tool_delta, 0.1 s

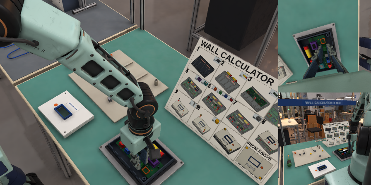R 2 738 403, 0 100 0, -76 0 -65, 17. Base. Camera 790, 0 73 68, 100 0 0

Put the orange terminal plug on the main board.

R500500495500500500509 B500500500
